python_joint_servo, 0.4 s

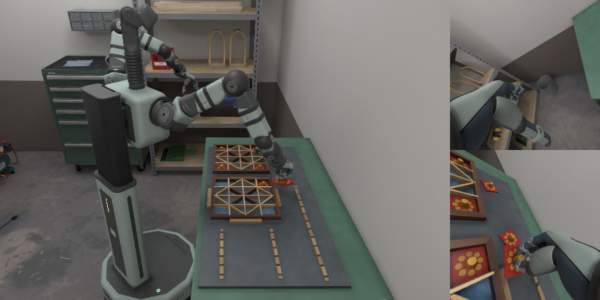R joints 152 45 -55 106 -33 -2 -45, 363 -537 77, 1 10 -99, 98 -20 -1, 7, tips 13 29 105, 20 49 105, 5 49 105, -8 36 48. L joints 161 24 27 124 35 -4 -6, 482 183 253, 0 0 -100, -100 0 0, 81, tips 13 10 103, 18 -89 104, 3 -89 105, -11 -90 102. Torso joints 708. Base. Camera -611 -1163 834, 62 61 -48, 70 -71 1
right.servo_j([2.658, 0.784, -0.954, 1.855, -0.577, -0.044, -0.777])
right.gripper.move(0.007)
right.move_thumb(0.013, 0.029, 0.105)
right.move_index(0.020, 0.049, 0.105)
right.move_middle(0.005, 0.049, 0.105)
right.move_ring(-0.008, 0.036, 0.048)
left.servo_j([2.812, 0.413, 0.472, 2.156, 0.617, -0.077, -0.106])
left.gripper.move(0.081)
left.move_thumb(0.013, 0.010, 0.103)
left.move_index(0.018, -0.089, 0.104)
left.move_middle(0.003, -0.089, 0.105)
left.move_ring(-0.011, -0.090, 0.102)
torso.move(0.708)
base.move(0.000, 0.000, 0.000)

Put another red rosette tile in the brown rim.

right.servo_j([2.652, 0.905, -1.327, 1.718, -0.989, -0.237, -0.923])
right.gripper.move(0.000)
right.move_thumb(0.014, 0.038, 0.102)
right.move_index(0.019, 0.044, 0.104)
right.move_middle(0.005, 0.046, 0.104)
left.servo_j([2.809, 0.412, 0.472, 2.155, 0.617, -0.075, -0.105])
